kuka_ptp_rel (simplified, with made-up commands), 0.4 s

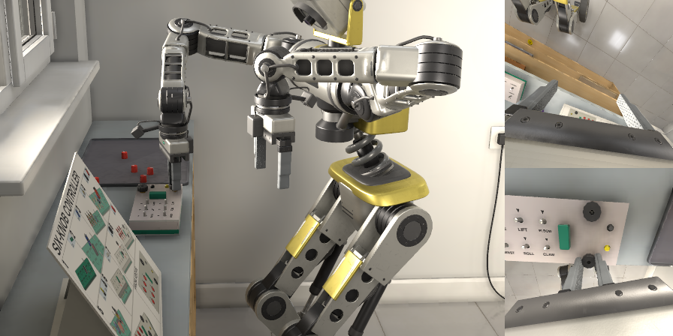R joints 101 31 -115 107 -86 69 74, 407 -108 62, 0 0 -100, -1 -100 0, 23. L joints -14 113 26 126 114 -85 43, 321 311 223, 0 0 -100, 0 100 0, 110. Torso joints 317. Base. Camera 830 1588 710, -33 -89 -33, -94 34 1

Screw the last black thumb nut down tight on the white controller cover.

R: PTP_REL {A1 1.36, A2 -0.20, A3 -1.63, A4 0.51, A5 0.53, A6 -1.30, A7 44.55}
R: GRIP(0.0)
L: PTP_REL {A1 0.08, A2 0.00, A3 0.03, A4 0.04, A5 0.04, A6 -0.05, A7 0.05}
